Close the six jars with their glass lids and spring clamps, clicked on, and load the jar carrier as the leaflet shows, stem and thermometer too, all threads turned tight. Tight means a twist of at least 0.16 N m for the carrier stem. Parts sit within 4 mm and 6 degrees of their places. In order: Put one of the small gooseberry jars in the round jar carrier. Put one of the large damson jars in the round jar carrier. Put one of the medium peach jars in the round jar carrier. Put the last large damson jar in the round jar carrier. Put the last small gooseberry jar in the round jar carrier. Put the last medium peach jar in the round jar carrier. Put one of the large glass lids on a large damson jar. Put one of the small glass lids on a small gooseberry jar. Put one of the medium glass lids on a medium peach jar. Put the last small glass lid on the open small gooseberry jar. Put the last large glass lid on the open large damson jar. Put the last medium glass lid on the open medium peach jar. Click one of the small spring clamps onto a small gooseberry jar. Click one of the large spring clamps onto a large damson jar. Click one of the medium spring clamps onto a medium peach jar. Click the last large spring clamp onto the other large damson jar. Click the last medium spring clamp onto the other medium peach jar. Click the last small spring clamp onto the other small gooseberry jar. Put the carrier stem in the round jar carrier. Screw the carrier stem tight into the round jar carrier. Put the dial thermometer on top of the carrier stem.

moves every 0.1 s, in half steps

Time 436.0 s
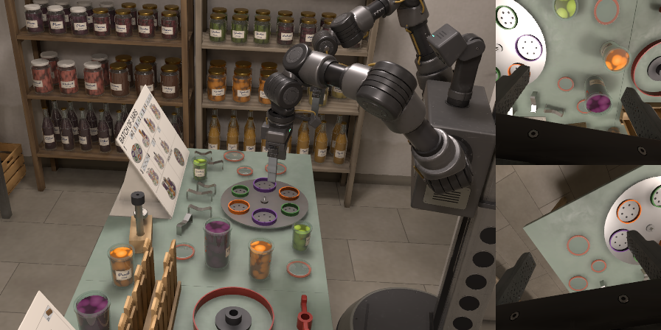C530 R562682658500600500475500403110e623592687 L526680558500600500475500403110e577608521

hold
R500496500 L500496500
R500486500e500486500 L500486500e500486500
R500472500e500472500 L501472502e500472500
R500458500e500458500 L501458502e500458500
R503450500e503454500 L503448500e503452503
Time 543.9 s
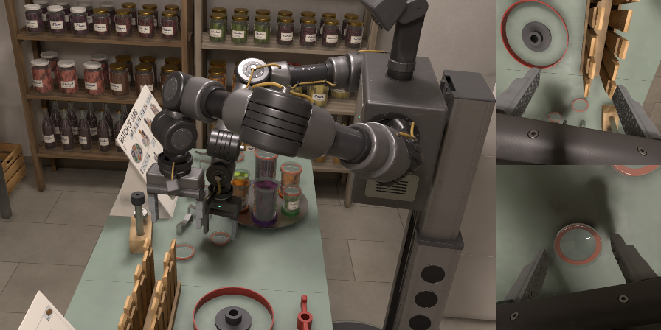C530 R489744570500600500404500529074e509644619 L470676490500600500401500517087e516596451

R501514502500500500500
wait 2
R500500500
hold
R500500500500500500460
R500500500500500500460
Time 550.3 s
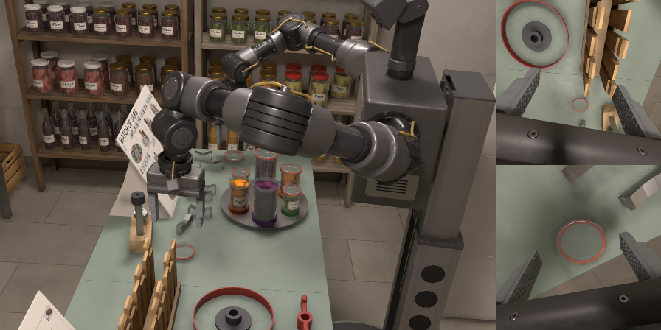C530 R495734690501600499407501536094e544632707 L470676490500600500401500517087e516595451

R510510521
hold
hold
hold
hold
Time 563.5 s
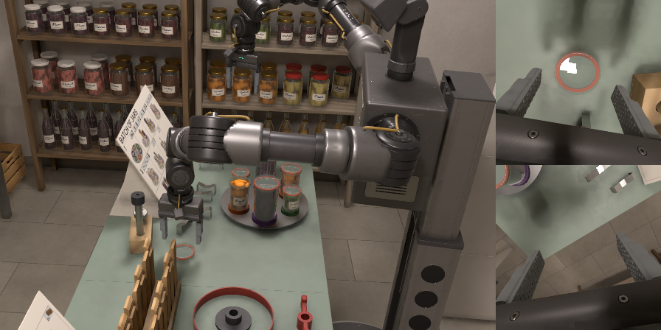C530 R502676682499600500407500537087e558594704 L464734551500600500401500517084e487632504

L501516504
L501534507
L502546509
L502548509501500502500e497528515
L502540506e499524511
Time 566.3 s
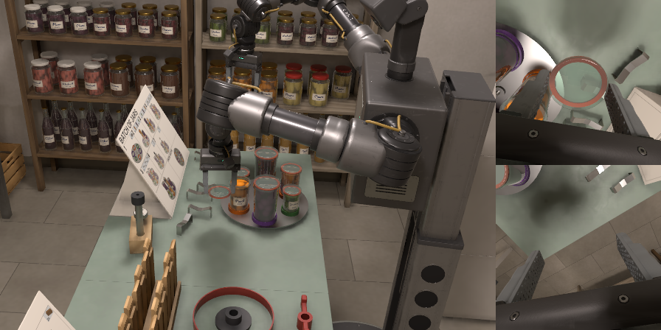C530 R502676682500600500407500537087e558594704 L490715588499600500401499490067e492622532

L564438590500480500500e542450582
L555458576500484500500e537468571
L543484556502488499500e525494550
L524502534502492499500
L512508516
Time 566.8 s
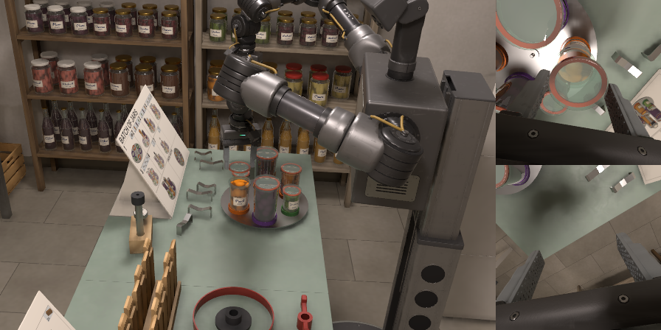C530 R502676683499600500407500537087e558594704 L502706605500600500403500477067e500616547

L501506504
hold
L502500499
hold
hold
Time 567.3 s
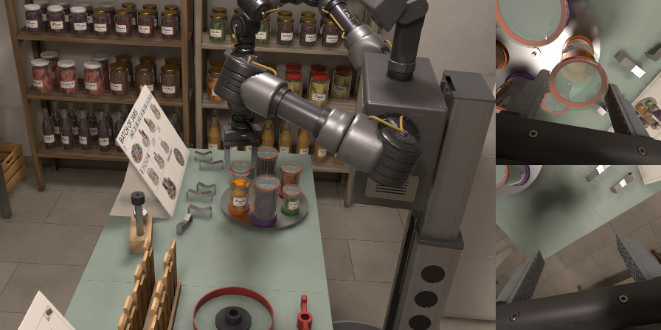C530 R502676682499600500407500537087e558594704 L502707606500600500403500477067e500617548

L500518500
L501538502
L501550502
L501548502
L500538500
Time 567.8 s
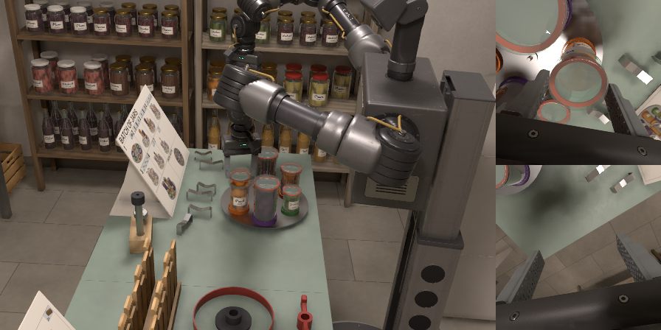C530 R502676682500600500407500537087e558594704 L502716606500600500403500477067e500623549

L500526500
L502514499
hold
hold
hold
R500500500500500500492 L502504499500500500510
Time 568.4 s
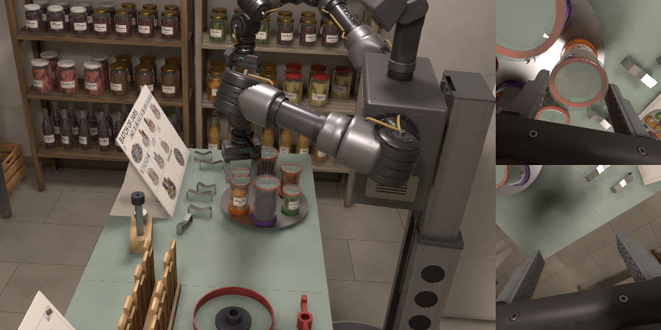C530 R502676682499600500407500537087e558594704 L503719606500600500403500477067e499625550

hold
hold
hold
R494506500500508500500 L497486497
R490518501500524500500 L496462493
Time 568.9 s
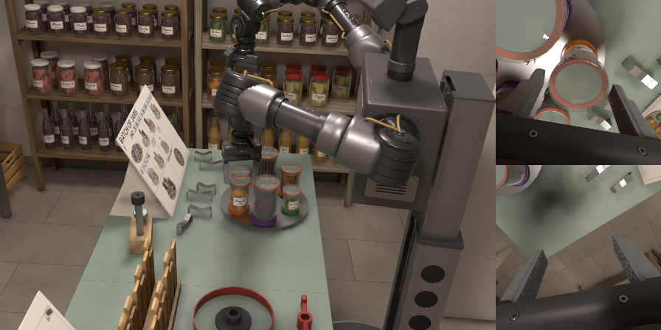C530 R502677682499600500408499538079e558594704 L503719606500600500403500477077e499625550

R480534504499546498500 L493440480e496450474
R470550505500568500500 L489430457
R461562507500586500500 L481434426
R458570507500594500500 L471448396499500498500
R456572507500598500500 L464458375e473456378
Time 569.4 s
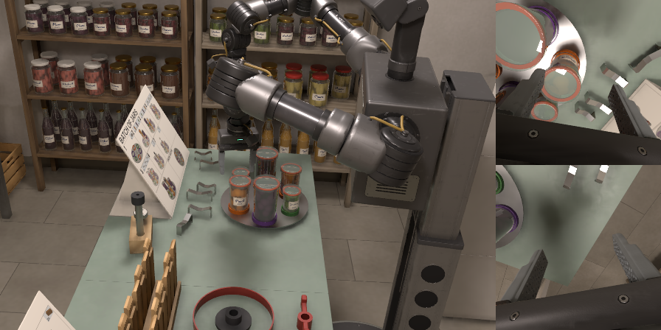C530 R494690684500600499446501584079e550603704 L499704592499600500403499476077e495613535

R457572505500598500500 L461464367e486444374
R457572508501598502500 L465462364e497444371
R458570510501598502500 L466462366e501460367
R459572511501598502500 L466464366e508470366
R457572508500598500500 L463466365e516476372
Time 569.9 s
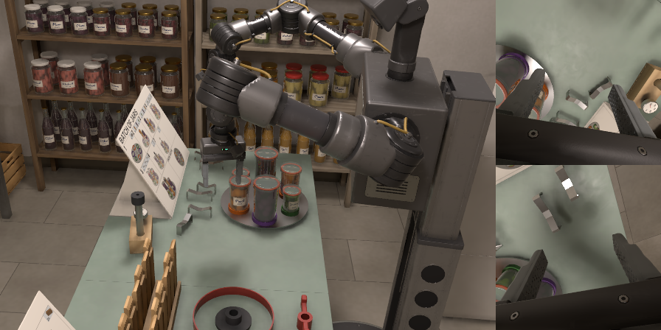C530 R483708686500600500528500596079e539617700 L490695559500600500403500477077e494602502

R457572508500598500500 L463464365e525478373
R457572508501598502500 L463464365e533482376
R458572510501598502500 L464464367e540484384
R458570507501596502500 L464464367e546484394
R463562506500584500500 L464462367e555472408
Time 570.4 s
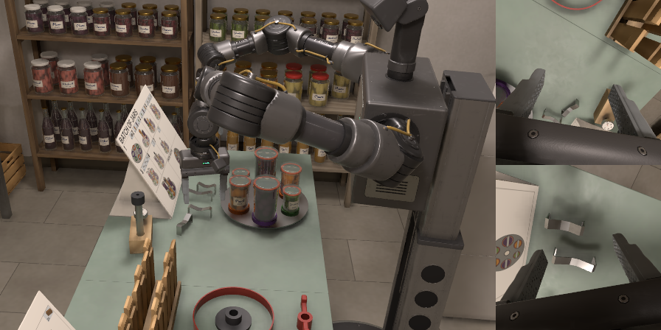C530 R473726688500600500590500543079e529634693 L480686526500600500403500477077e503598471

R471550506500566500500 L463464368e556476418
R480532504501546502500 L465464371e552484426
R490516504501524502500 L468466380e544494438
R496506501501510502500 L473472399
L480480428
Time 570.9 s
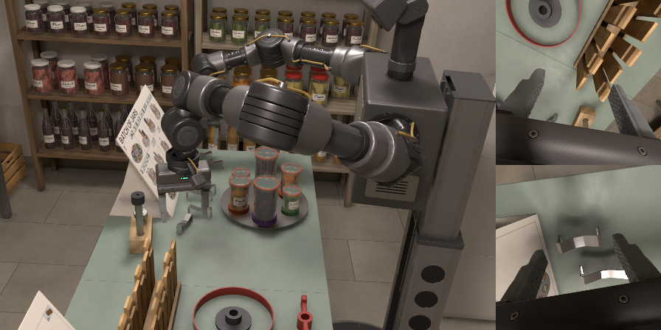C530 R468733689500600500600500508079e525641688 L472677495500600501403500477077e515595453

L487488458
L493494482
hold
hold
hold
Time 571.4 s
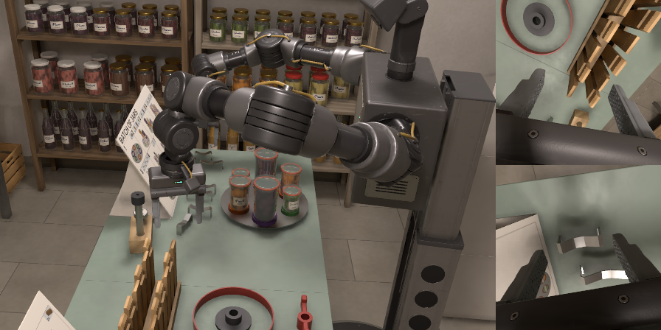C530 R468734689500600500600500508079e525641688 L470676490500600500403500477077e517595451

R502514493
R501532489500502500500
R501546489
R500548494
R502540499
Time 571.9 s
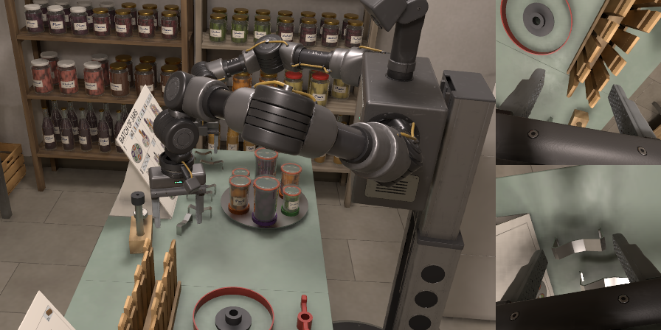C530 R468741687500600500600500507079e524646686 L470676490500600500403500476077e517595451

R500528500
R500514500
hold
hold
R500500500500500500460
R500500500500500500460
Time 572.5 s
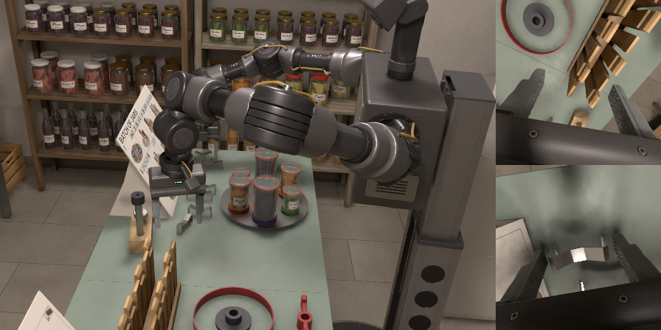C530 R468745687500600500600500507079e524649685 L470676490500600500403500477077e517595451

R502500499500500500460
R502500499500500500460
R500500500500500500490
R500500500500500500490
R502496499500500500490
R508482491500494500500
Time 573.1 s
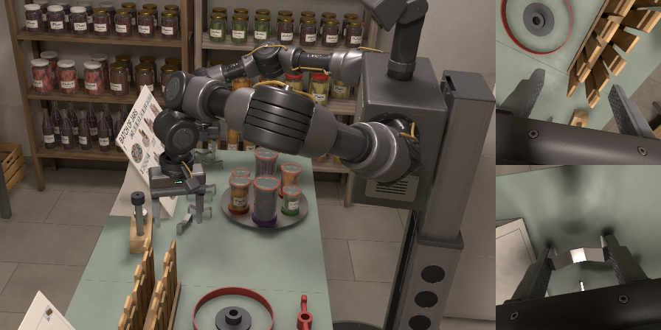C530 R468745687500600500600500507062e524649685 L470676490500600500403500477077e517595451

R513462478500484500500
R526444457500468500500
R540436433499452498500
R552438413499438498500e518440527
R560444401499428498500
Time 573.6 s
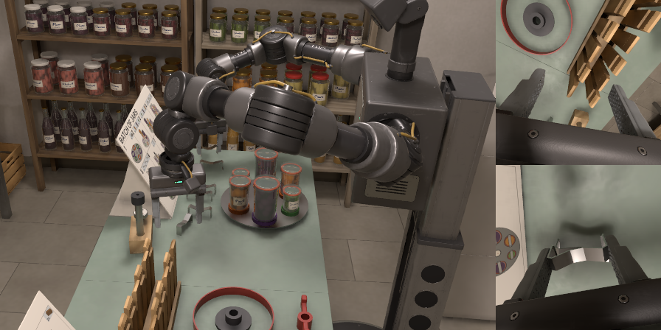C530 R476733675500600500593500538062e528638692 L470676490500600500403500476077e517595451

R564450394499422498500
R566452390499420498500
R566456390500422500500
R566456390499422498500
R563460393499424498500
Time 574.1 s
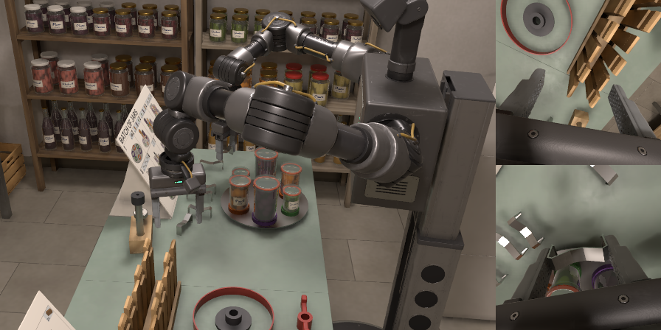C530 R492721648499600500549500587062e528628691 L470676490500600500403500477077e517595451

R561466400500426497500e472462453
R552484416500438497500
R537500436499454498500
R523508462499474498500
R510506484500488500500
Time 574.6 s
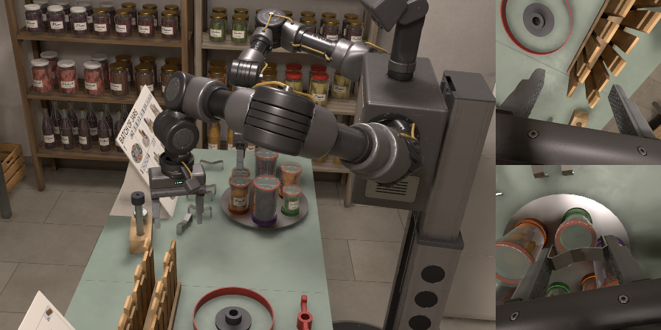C530 R503717629500600500505500600062e522623681 L470676489500600500403500476077e517595451

R503504495500496500500
hold
hold
hold
hold
R500514503
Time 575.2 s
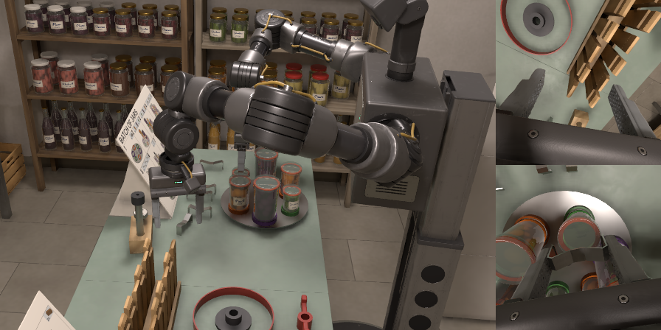C530 R503718629500600500503500600062e522624681 L470676489500600500403500477077e517595451

R500528503500498500500
R498534501
R498528501
R500526500
R502526499
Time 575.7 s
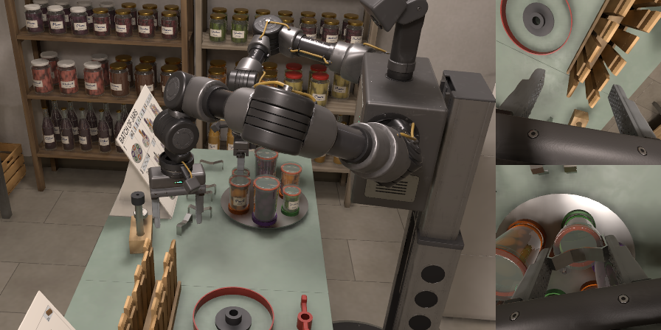C530 R503725629500600500502500600062e521629680 L470676490500600500403500477077e517595451

R500524500
R500522500
R501522502
hold
hold
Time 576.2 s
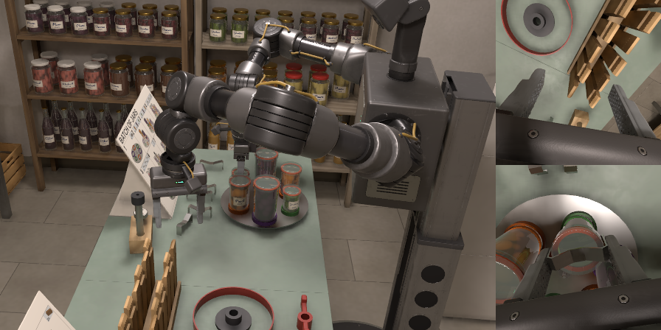C530 R503727629500600500502500600062e520631680 L471676489500600500403500477077e517595451

hold
hold
R501510502
R501502502
R501496502
R500490500
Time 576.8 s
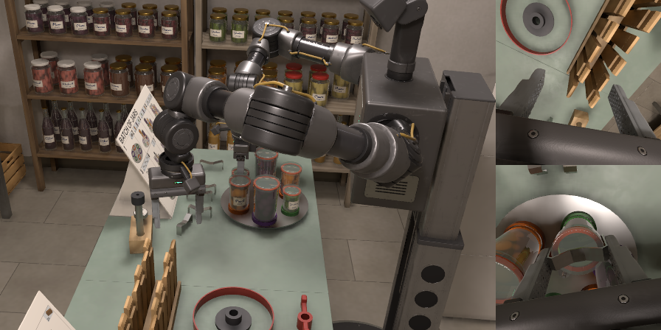C530 R503726629500600500502500600062e520630680 L470676490500600500403500476077e517595451

hold
R502492499
L502500499
hold
hold
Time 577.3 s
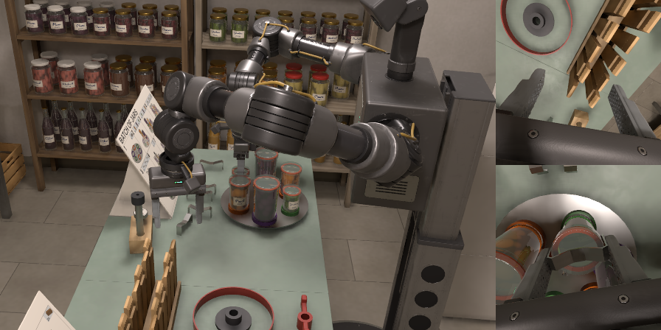C530 R503725629500600500502500600062e520630680 L470676489500600500403500477077e517595451

R500504500
R502510499
hold
hold
R500502500
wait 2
R500502500500500500510
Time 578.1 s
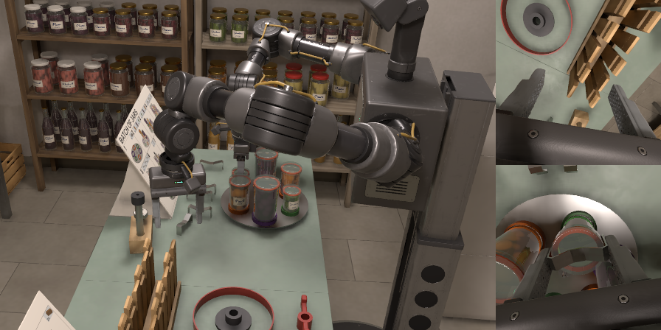C530 R503727629500600500502500600062e520631680 L470676489500600500403500477077e517595451

hold
hold
hold
R500486500
R500464500
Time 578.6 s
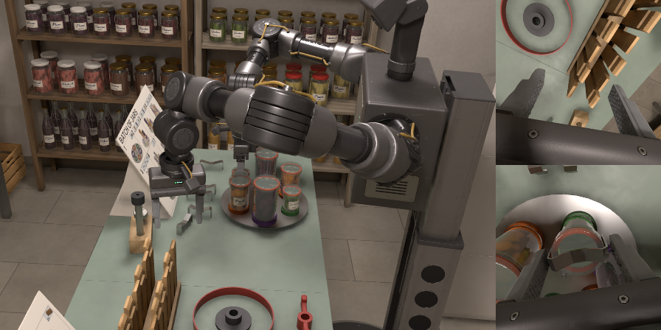C530 R503726629500600500502500600072e520630680 L470676489500600500403500476077e517595451

R495446497500492500500
R486440496500482500500e505448493
R472452492500464500500
R457472490500446500500
R446492486500428500500
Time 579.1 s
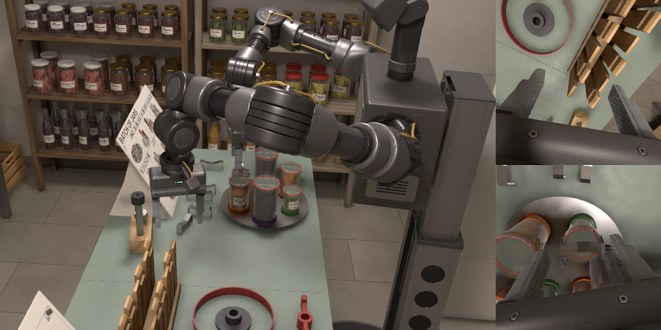C530 R498715627500600500479500598072e521621678 L471676489500600500403500476077e517595451

R436508484500416500500
R431526481500408500500
R429548482500406500500
R432560482500408500500e470526438
R432568482498410501500e472528434
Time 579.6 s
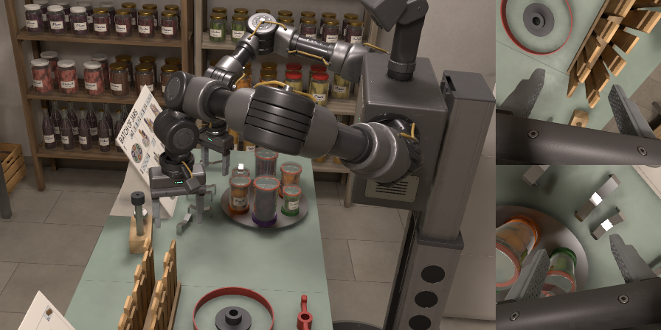C530 R481722623501600500417501556072e514624665 L470676489500600500403500476077e517595451

R439560484498420501500e476530439
R453550488500436503500
R468532491500458503500
R485518495500476503500
R494506500
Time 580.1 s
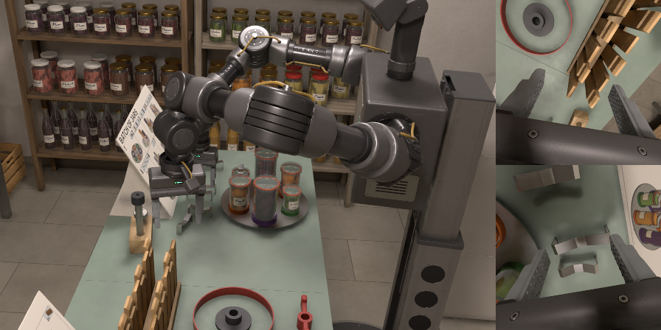C530 R470733620500600500401500511072e510630654 L470676489500600500403500477077e517595451

R498502501500498500500
hold
hold
hold
R502516506500500500527
